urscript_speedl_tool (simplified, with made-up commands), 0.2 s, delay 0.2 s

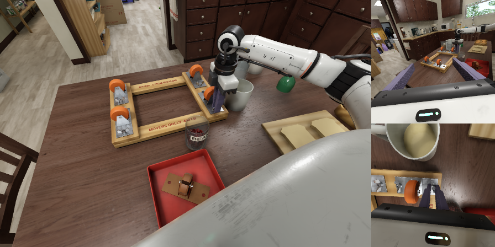R 124 439 447, 0 100 1, 23 0 -97, 14. L -478 195 78, 53 17 83, 84 1 -54, 128. Base. Head -29 50. Camera 503, 0 77 64, 100 0 0

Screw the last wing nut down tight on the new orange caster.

right: speedl(in_tool([0.000, 0.000, 0.000, 0.00, 0.00, 0.00]), a=5)
right: rq_move(193)
left: speedl(in_tool([0.000, 0.000, 0.000, 0.00, 0.00, 0.00]), a=5)
left: rq_move(0)
set_base([0.000, 0.000, 0.00])
set_head([0.00, 0.00])
